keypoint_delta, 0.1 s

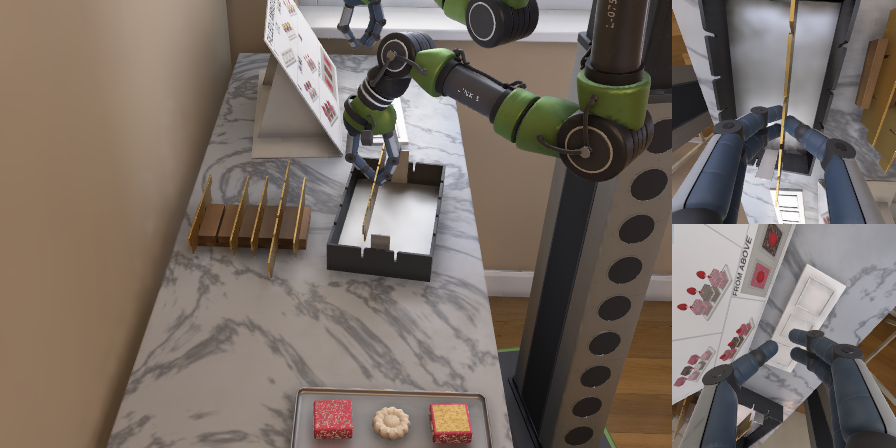R 54 704 1626, 0 100 0, 85 0 53, 12, tips 0 -15 145, 12 14 146, -12 14 146. L 70 764 1184, 12 99 -3, -97 12 19, 0, tips 0 6 144, 12 -7 146, -12 -7 147. Base. Camera 1725, 0 59 80, 100 0 0

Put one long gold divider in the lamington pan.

R500500500504500502496500498t500500500i500499500m500499500 L499515496502501509502501509t500472482i500523487m500526485 B500500500
